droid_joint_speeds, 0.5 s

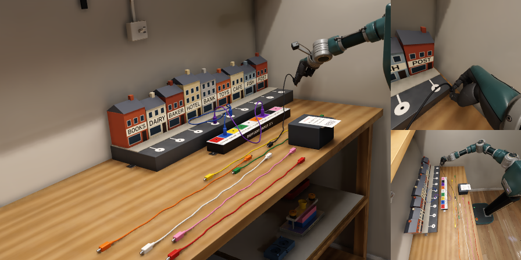R joints 81 65 -102 69 36 -39 109, 671 -540 102, 46 5 -89, 47 -86 20, 1, tips 16 35 124, 17 57 126, 7 45 62, -10 43 56, -22 42 51. Torso joints 694. Base. Camera -220 1153 550, 62 -71 -32, -77 -64 -8

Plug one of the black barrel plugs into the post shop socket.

[-0.20, -0.11, 0.22, -0.17, -0.07, 0.09, 0.66, 1.00, 0.000, 0.000, 0.000, 0.000, 0.000, 0.000, 0.000, 0.000, 0.000, 0.000, 0.000, 0.000, 0.000, 0.000, 0.000, 0.000, 0.000, 0.000, 0.000]
